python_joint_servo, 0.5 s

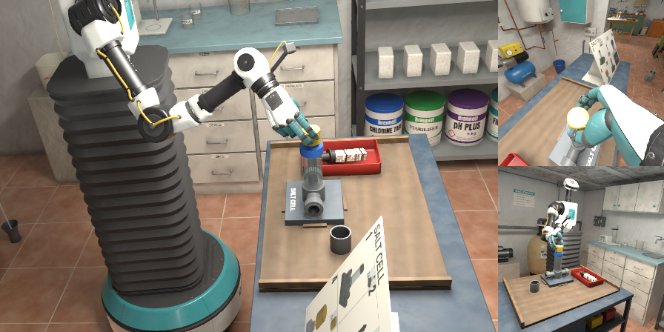R joints 24 26 98 -9 -87 93, 547 -473 239, 57 4 -82, 6 -100 -1, 39, tips 15 18 124, 24 72 125, 6 72 126, -10 43 56, -22 42 51. Torso joints 436. Base. Camera 439 -1656 949, -3 83 -56, 99 -2 -10
arm.servo_j([0.416, 0.459, 1.707, -0.160, -1.516, 1.626])
arm.gripper.move(0.039)
arm.move_thumb(0.015, 0.018, 0.124)
arm.move_index(0.024, 0.072, 0.125)
arm.move_middle(0.006, 0.072, 0.126)
arm.move_ring(-0.010, 0.043, 0.056)
arm.move_little(-0.022, 0.042, 0.051)
torso.move(0.436)
base.move(0.000, 0.000, 0.000)

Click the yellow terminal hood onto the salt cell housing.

arm.servo_j([0.395, 0.452, 1.688, -0.169, -1.479, 1.641])
arm.gripper.move(0.024)
arm.move_thumb(0.017, 0.048, 0.116)
arm.move_index(0.022, 0.058, 0.122)
arm.move_middle(0.006, 0.058, 0.120)
arm.move_ring(-0.011, 0.044, 0.055)
arm.move_little(-0.021, 0.042, 0.051)
